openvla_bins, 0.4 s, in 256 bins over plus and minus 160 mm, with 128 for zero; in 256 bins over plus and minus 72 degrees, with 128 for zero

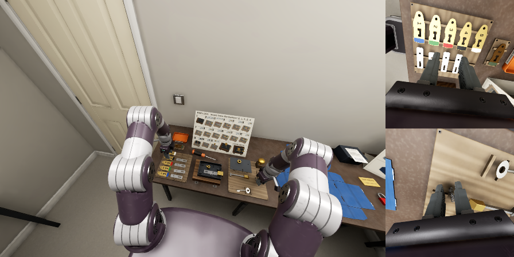R 425 337 805, 0 70 71, -96 19 -19, 22. L -158 169 847, 0 71 70, 20 -69 70, 38. Base. Camera 1748, 0 -71 -70

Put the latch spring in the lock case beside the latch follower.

128 136 136 128 128 127 40 128 128 128 128 128 128 104 128 128 128
